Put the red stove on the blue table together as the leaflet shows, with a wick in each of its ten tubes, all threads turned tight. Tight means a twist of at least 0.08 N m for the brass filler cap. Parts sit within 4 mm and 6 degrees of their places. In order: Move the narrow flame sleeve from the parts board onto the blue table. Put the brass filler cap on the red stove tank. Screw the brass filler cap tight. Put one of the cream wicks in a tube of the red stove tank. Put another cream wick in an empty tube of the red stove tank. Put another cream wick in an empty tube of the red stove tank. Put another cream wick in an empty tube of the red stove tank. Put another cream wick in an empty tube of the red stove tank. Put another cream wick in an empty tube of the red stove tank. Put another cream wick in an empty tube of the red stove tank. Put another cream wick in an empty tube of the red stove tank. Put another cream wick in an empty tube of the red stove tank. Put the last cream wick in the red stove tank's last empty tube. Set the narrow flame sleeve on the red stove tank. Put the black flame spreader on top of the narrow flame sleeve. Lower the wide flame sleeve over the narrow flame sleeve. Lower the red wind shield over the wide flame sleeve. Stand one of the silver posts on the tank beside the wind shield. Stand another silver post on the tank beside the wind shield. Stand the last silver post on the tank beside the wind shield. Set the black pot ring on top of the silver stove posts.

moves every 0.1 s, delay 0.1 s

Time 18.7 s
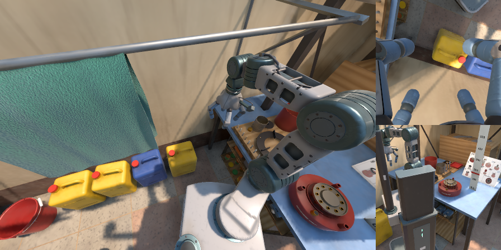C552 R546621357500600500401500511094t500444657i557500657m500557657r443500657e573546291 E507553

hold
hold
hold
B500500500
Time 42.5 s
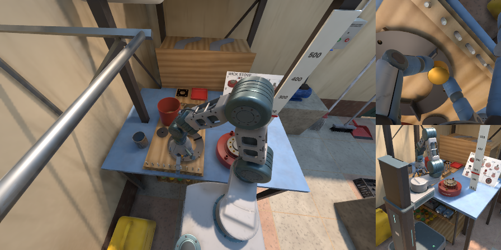C552 R496669329499600501401499514026t500478657i605500652m500522657r396500653e538552307 E507553

R566493500499502499500i493500503
R565493498
R565493494500502500500i497500501r503500501
R565493491i498500501
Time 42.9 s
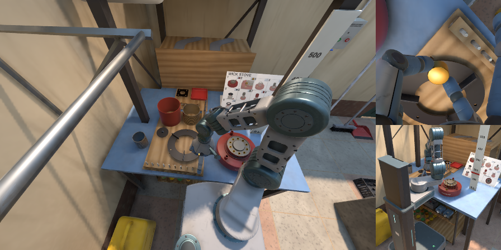C552 R523666328499600500401499516026t500478657i599500655m500522657r401500655e559548300 E507553

R565493490500502499500e543500461
R565493491500502499500e534505454
R566492491500502499500e526504456
R569493491500503499500e523501459
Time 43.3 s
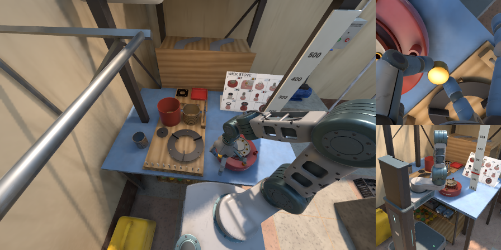C552 R549663325499600501402499518026t500478657i598500656m500522657r403500656e577547284 E507553

R566495491e518501466
R556501490499502500500e511501477
R545507489500502500500e507502487
R528512492e504503497
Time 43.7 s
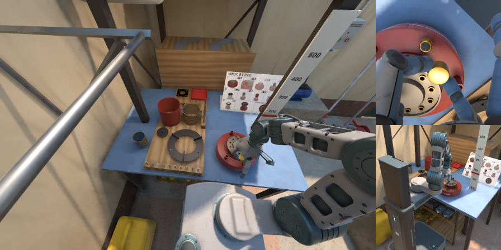C552 R576662321499600500402499521026t500478657i598500656m500522657r403500656e585548270 E507553

R514512496500501499500e501504503
R504507499e499503503
R501502500
hold
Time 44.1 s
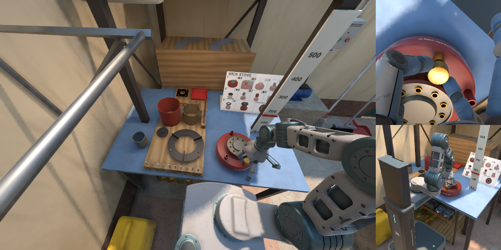C552 R581666319499600500402499522026t500478657i598500656m500522657r403500656e586549270 E507553

hold
hold
R500498500500502500500
R500496500500506500500
R500497500500516500500
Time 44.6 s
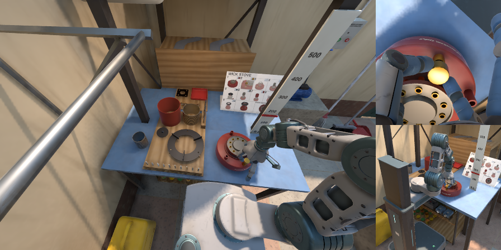C552 R581666319500600500403500523026t500478657i598500656m500522657r403500656e586549270 E507553

R500499499500525500500
R500501498500527500500
R500502498500524500500
R501504499500515500500
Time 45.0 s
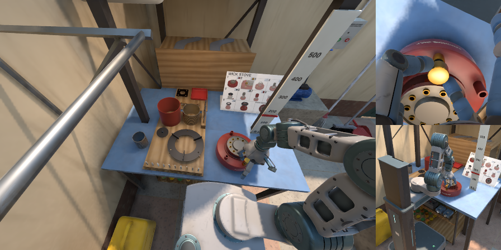C552 R581665319500600500414500551026t500478657i598500656m500522657r403500656e586549269 E507553

R501506500
R500505500
hold
hold
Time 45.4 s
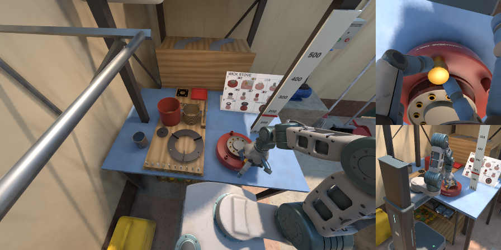C552 R582667319500600500422500562026t500478657i598500656m500522657r403500656e586549270 E507553

hold
R500502500
R500505500
R500507500
R500507500
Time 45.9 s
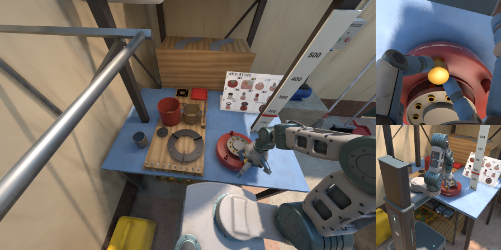C552 R582668319500600500421500562026t500478657i598500656m500522657r403500656e586549271 E507553

R500507500
R500506500t500506498m500490496
Rt500502500m500497499
Rt500499500m500501500
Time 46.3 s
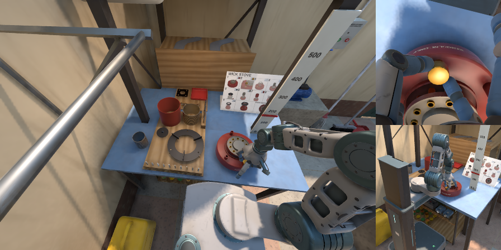C552 R581671319500600500421499562026t500478657i598500656m500523657r403500656e586550273 E507553

Rt500496500m500503500
Rt500494499m500504499
Rt500494500i513500493m500505499r488500493
Ri515500491r482500490
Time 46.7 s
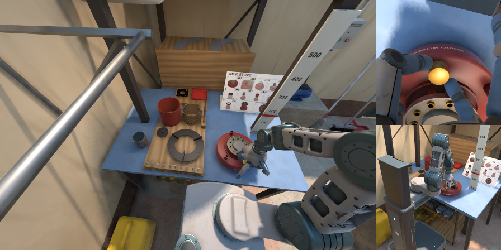C552 R582672319500600500421500562033t500475657i598500656m500526658r403500656e586550274 E507553

Ri515500491m500502500r484500490
R500497501i514500490r484500489
R500493501i511500492
R500486500i509500493r493500494
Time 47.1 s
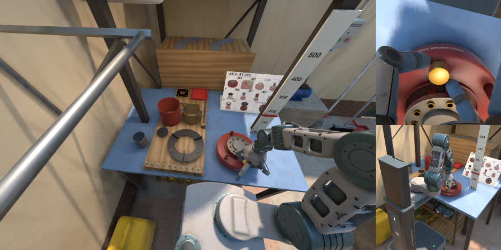C552 R582671319500600500421500562040t500471657i614500646m500530657r385500645e586550273 E507553

R500478500i505500495r496500496
R500476500r497500497
R500482500
R500490500i501500499
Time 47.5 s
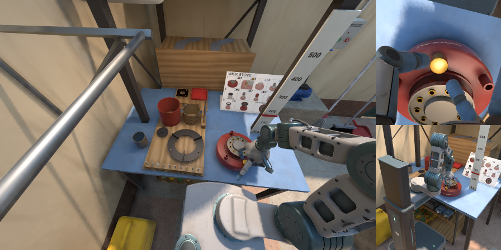C552 R582663319500600501421499562040t500471657i623500639m500530657r377500639e586548267 E507553

R500496500
hold
hold
Rt500496501i499500501m500503501r501500501
Rt500481505i492500507m500518505r508500507
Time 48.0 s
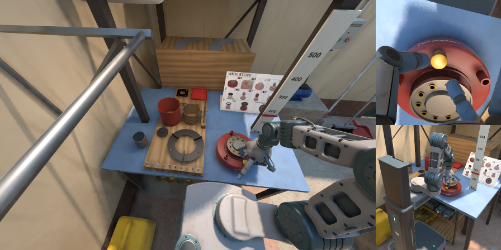C552 R582660319500600501421500562040t500471657i624500638m500530657r376500638e586547265 E507553

Rt500462506i481500514m500541506r519500514
Rt500449501i474500517m500551501r526500517
Rt500455495i477500513m500547495r523500513
hold
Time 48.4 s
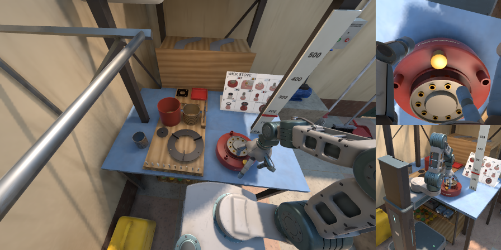C552 R582661319500600500421500562112t500434664i608500651m500564664r392500650e586548265 E507553

Rr507500503
hold
hold
Rt500511500i487500500m500488500r513500500
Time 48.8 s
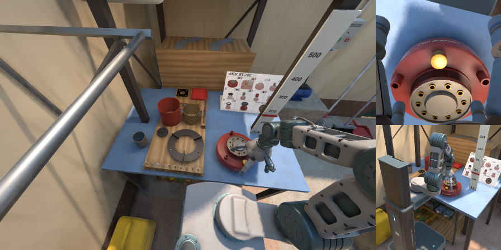C552 R582661319500600500421500562161t500407658i594500657m500593658r406500657e586548265 E507553

R500500500500499500500t500512500m500488500
R500500500500498500500t500511500i489500500m500489500r511500500
R500500500500496500500t500510499i490500499m500490499r511500499
R500500500500495500500t500511500i489500500m500489500r512500500
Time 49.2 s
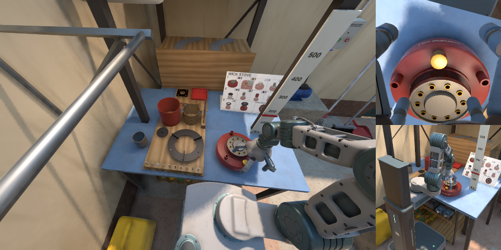C552 R582661319500600500420500560142t500420658i581500658m500580658r419500658e586547265 E507553

R500500500500494500500t500511500i489500500m500489500r512500500
R500500500500493500500t500511500i488500500m500489500r512500500
R500500500500492500500t500511500i489500500m500489500r512500500
R500500500500491500500t500511500i489500500m500489500r512500500
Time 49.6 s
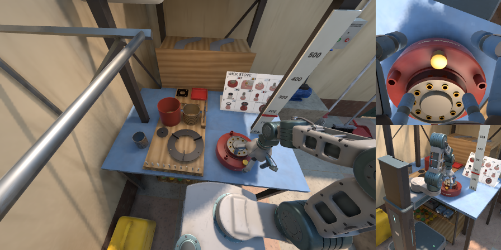C552 R582661319500600500415500552115t500434658i568500658m500567658r434500657e587547265 E507553

R500500500500490499500t500511500i489500500m500489500r512500500
R500499500500489499500t500512500i488500500m500489500r512500500
R499499500500489500500t500512500i488500500m500488500r512500500
R500500500500488500500t500512500i488500500m500488500r512500500
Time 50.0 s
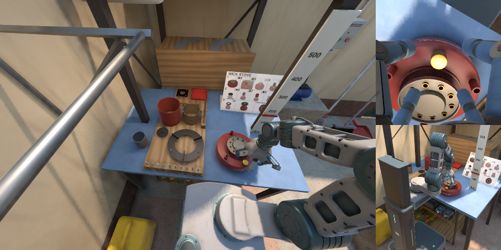C552 R582660319500600500408500539087t500448658i554500658m500554658r448500658e587547265 E507553

R500500501500487500500t500513500i488500500m500488500r512500500
R500500501500487500500t500513500i487500500m500487500r512500500
R500500500500487500500t500513500i487500500m500487500r512500500
R500500499500486500500t500513500i487500500m500487500r512500500
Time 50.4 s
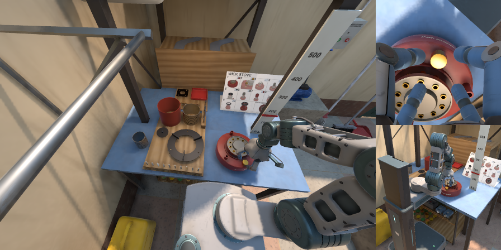C552 R582660319500600500402500521057t500465658i540500658m500540658r462500658e587547265 E507553

R500500500500486500500t500513500i487500500m500487500r512500500
R500500500500486500500t500513500i487500500m500487500r513500500
R500500500500486499500t500507500i487500500m500487500r513500500
R500500500500485499500t500502499i497500499m500497499r502500499
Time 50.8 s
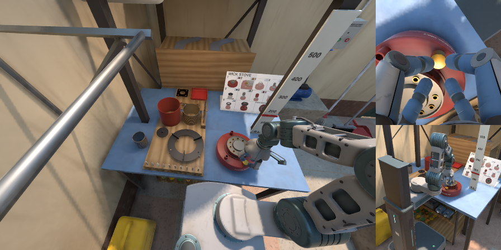C552 R582660319500600500400500500025t500481658i525500658m500525658r476500658e587547265 E507553

R500500500500486500500t500510495i487500494m500487494r512500494
R500500500500486500500t500502500i495500500m500495500r504500500
R500500500500486500500t500508496i486500494m500486494r514500494
R500500501500486500500t500514492i477500486m500477486r523500486
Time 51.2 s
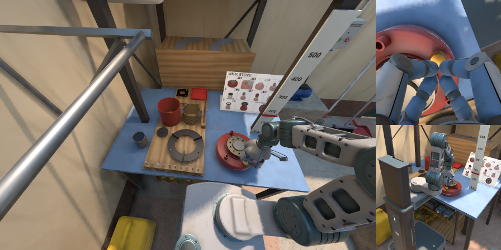C552 R582660319500600500402501479010t500486656i515500656m500515656r485500656e587547265 E507553

R500500501500487500500t500498501i503500501m500502501r497500501
R500500500500487500500t500498502i502500502m500502502r497500502
R500500500500488500500t500497502i502500502
R500500500500488500500t500502499i496500498m500496498r504500499
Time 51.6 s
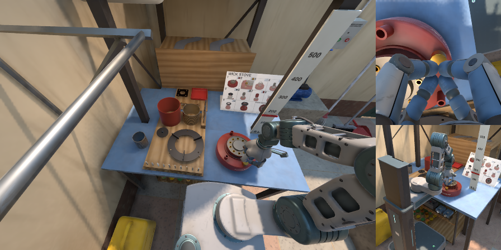C552 R582660319500600500408500460007t500487656i513500655m500513656r487500655e587547266 E507553

R500500500500489500500t500497501i503500502m500503502r498500502
R500500500500490500500r497500502
R500500500500490500500
R500500500500491500500
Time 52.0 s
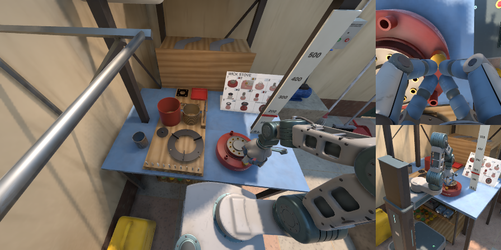C552 R582660319500600500416500446012t500484657i515500657m500515657r485500657e587547266 E507553

R500500500500492500500
R500500500500493500500
R499500500500494500500
R499501500500496500500
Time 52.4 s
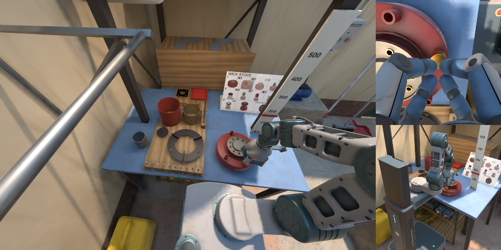C552 R582661319500600500423500437013t500484657i516500657m500516658r484500657e587547266 E507553

R500501500500497500500
R500502500
R500502500500499500500
R500503500
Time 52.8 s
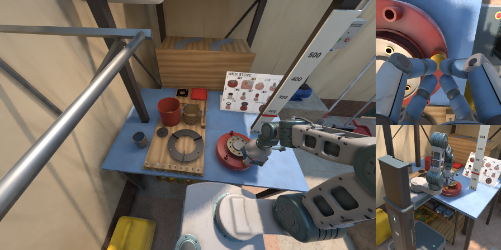C552 R581661319500600500425500434013t500484657i516500657m500516658r484500657e587547266 E507553

R500503500
R500503500
R500503500
R500504500e497504500
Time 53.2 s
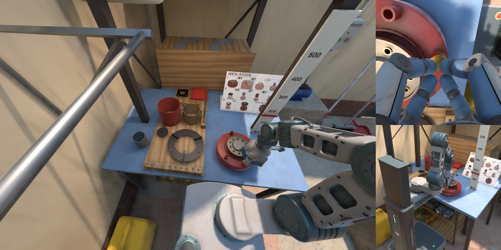C552 R581662319500600500425500433013t500484657i516500657m500516658r484500657e587547267 E507553

R500504500
R500504499
R500504501
R500504501
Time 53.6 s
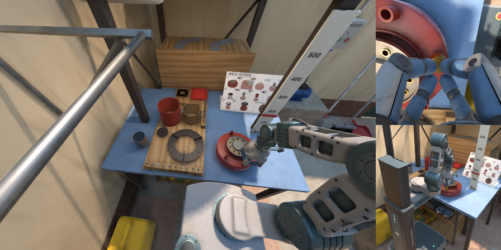C552 R581664319500600500425500433013t500484657i516500657m500516658r484500657e586548268 E507553

R500503499
R500503500
R500503500
R500502500
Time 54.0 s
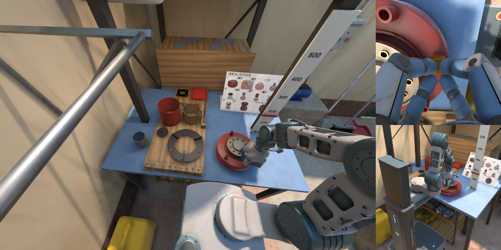C552 R581666319500600500425500433013t500484657i516500657m500516658r484500657e586548269 E507553

R500502500
hold
R500502500
R500505500
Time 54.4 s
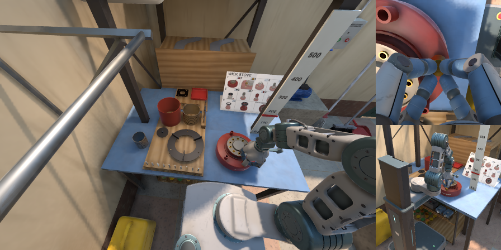C552 R581667319500600500425500433013t500484657i516500657m500516658r484500657e586549270 E507553

R500508500500504500500
R500506500500523500500
R500502500500543499500
R500502500500554499500e497504499
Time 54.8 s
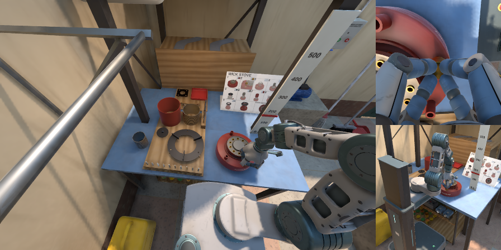C552 R581668319500600500413500451013t500484657i516500657m500515657r484500657e586549272 E507553

R500502500500556500500
R501502500500557500500
R501502500500557500500
R501502500500557500500m500501500
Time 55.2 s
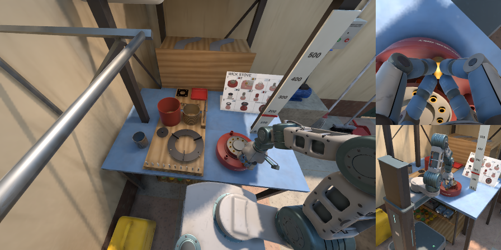C552 R581668319500600500404501529013t500484657i516500657m500515657r484500657e585550271 E507553

R501502500500557500500
R501502500499557500500r500500501
R501502500499557500500i501500500m500502501
R501502500500557500500
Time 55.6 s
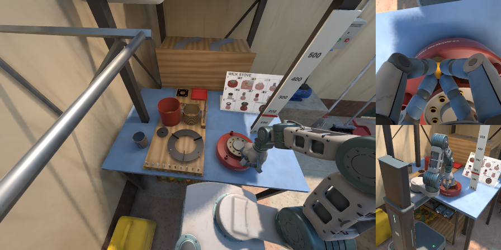C552 R581668319500600499456501590013t500484657i516500657m500516657r485500657e585550271 E507553

R501502499500557500500r499500501e498504497
R500502499500557500500
R500502499500553500500r498500501
R500502500500534500500
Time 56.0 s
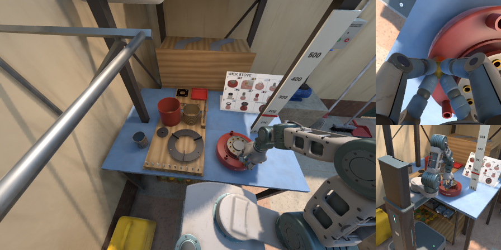C552 R582668319500600500536500593013t500484657i517500657m500516657r485500657e585551270 E507553

Ri499500500r497500501
hold
R500502500500500501500
hold
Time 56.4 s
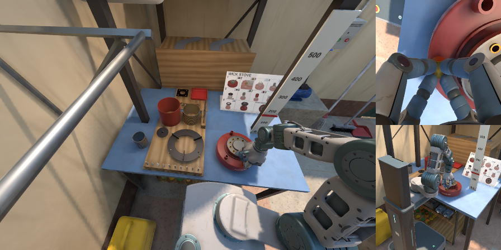C552 R581668319500600500554500584013t500484657i516500657m500516657r485500657e584551270 E507553

Rm500501501r497500501
R500502500500512500500
R500502500500534500500
R500502499500550500500
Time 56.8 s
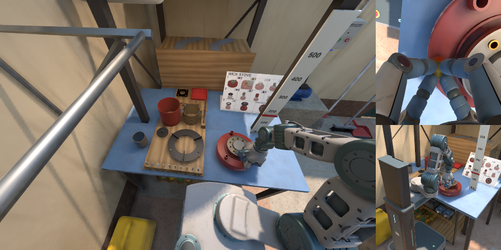C552 R581669319500600500564500577013t500484657i516500657m500516657r484500657e585551270 E507553

R500502499500556500500e497504497
R500502499499557500500i500500501r497500502
R500502499500557500500m500502501
R500502499500557500500
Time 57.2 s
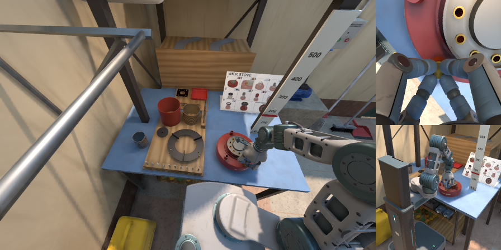C552 R582668319500600500600500507013t500484657i516500658m500516658r484500658e584552269 E507553

R500502499500557500500
R500503499500557501500
R500503499500557501500r497500501
R500503499500544500500i501500500
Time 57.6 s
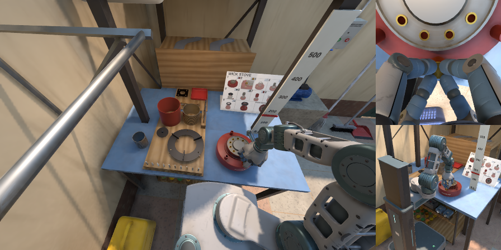C552 R581668319500600501573501432013t500484657i515500658m500516658r484500658e583552268 E507553

R500503500499523500500
hold
R500502500500501500500
hold
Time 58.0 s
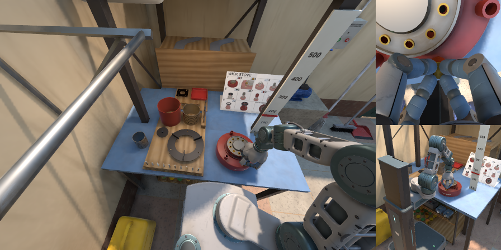C552 R581668319500600500549500413013t500484657i515500657m500516658r484500658e583553268 E507553

hold
R500499500r498500500
R500496500500496500500i502500500
R500495500500477500500i501500500m500501500r499500500
R500497500500456500500m500499500r501500500
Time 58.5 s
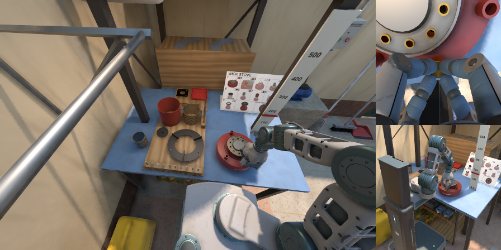C552 R581668319500600500551500414014t500484657i516500658m500517658r482500658e583552267 E507553

R500499500500446500500i499500500m500499499r502500500
R500500500500444500500
R500500500500444500500e500499501
R500500500500444500500
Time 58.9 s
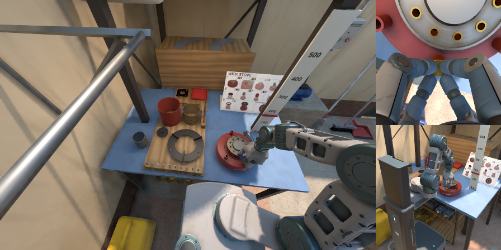C552 R581667319500600500595500468013t500484657i516500658m500516657r483500658e584551268 E507553

R500500499500444500500
R500500500500444500500
R500500501500444500500
R500500500500444500500
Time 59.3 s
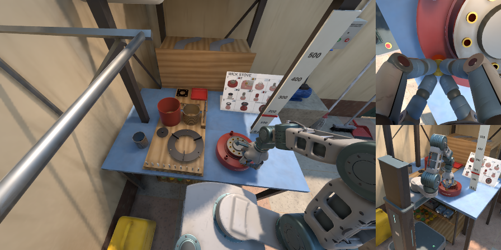C552 R581667319500600500588500547013t500484657i516500658m500516657r484500658e585551268 E507553

R500501500500444500500
R500500501500443500500e500501501
R500500500500443500500
R500500499500444500500
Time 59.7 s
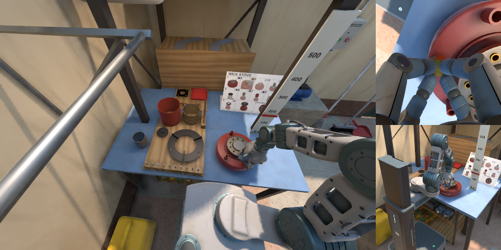C552 R581667319499600500525500597013t500484657i516500658m500516657r484500658e585550269 E507553

R500500500500444500500
R500500501500444499500
R499500500500444499500
R499500500500444500500
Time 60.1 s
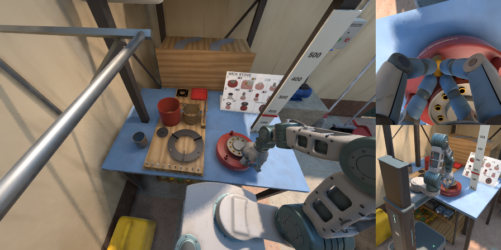C552 R582667319500600500446500584013t500484657i516500658m500516657r484500658e586549270 E507553

R500500500500444500500
R501500500500444500500
R500501500500444499500
R500500500500444500500e499501499
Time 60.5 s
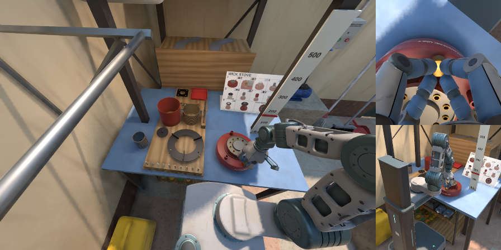C552 R582667319500600500402500518013t500484657i516500658m500516657r484500658e586548271 E507553

R500500500500444500500
R500500499500448500500e498502497
R500504501500466500500
R500507500501491500500
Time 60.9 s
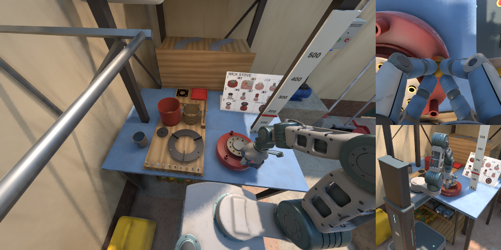C552 R581668319500600500418500442013t500484657i516500658m500516657r484500658e586549271 E507553

R500506500501521500500
R500503500500544500500
R500503500499555500500
R500503500499557500500
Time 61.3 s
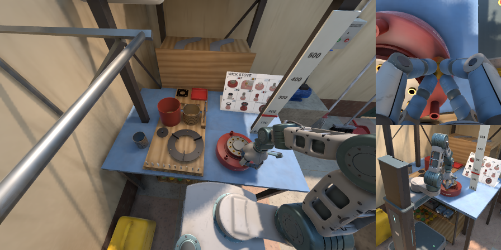C552 R581669319500600500409500459013t500484657i516500657m500516657r484500657e586550272 E507553

R500503500500557500500
R501503500500558500500m500500501e498504499
R501503500500558500500
R501503500500557500500t500500501
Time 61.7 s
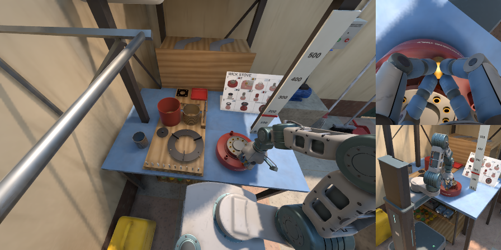C552 R581669319500600500408500539013t500484657i516500658m500516657r485500657e585550271 E507553

R501503500499557500500
R501503500499558500500r499500500
R501503500500558500500
R501503499500557500500r498500501
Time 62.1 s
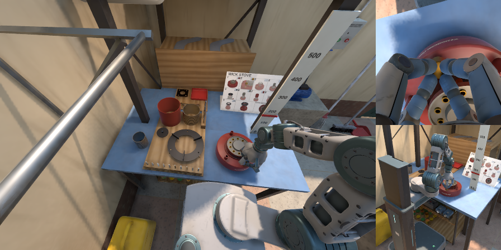C552 R581669319500600500465500594013t500484658i516500658m500516658r485500657e585551271 E507553

R501503500500557500500t500500499r499500501
R501503500500558500500m500501500e498504498
R501503499500558500500
R500503499500557500500r501500500
